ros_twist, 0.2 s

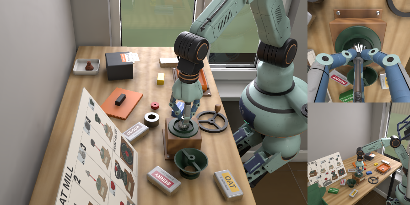R 428 269 116, 0 0 -100, -76 65 0, 11, tips 0 -13 146, 10 7 146, -14 8 147. Base. Camera 725 1061 792, -19 -78 -59, -98 22 3

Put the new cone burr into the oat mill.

twist: {linear: {x: 0.001, y: 0.001, z: -0.014}, angular: {x: 0.00, y: 0.00, z: 0.00}}
gripper: {position: 0.000}
thumb: {thumb_x: 0.005, thumb_y: -0.048, thumb_z: 0.023}
index: {index_x: 0.057, index_y: 0.024, index_z: 0.035}
middle: {middle_x: -0.073, middle_y: 0.046, middle_z: 0.045}
cmd_vel: {linear: {x: 0.000, y: 0.000}, angular: {z: 0.00}}
